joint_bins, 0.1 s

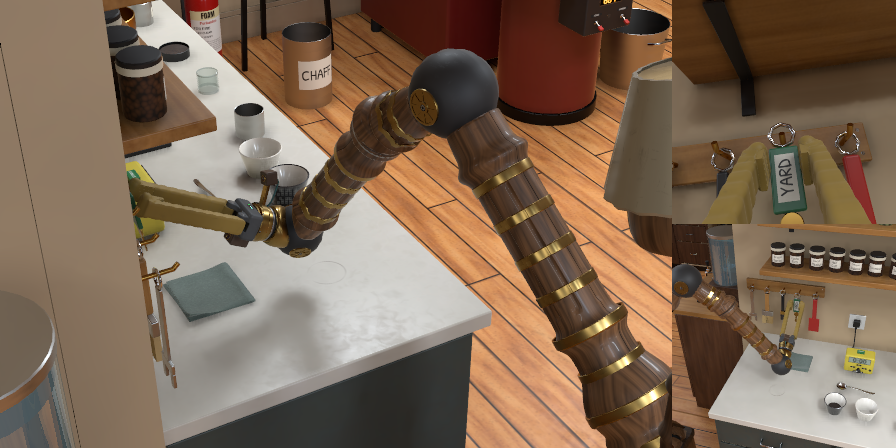R joints -14 41 103 118 106 37, 855 482 1177, 0 87 49, 100 0 0, 31. Camera -681 920 2160, 74 -38 -55, -47 -88 -2

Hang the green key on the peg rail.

126 129 127 129 127 128 0
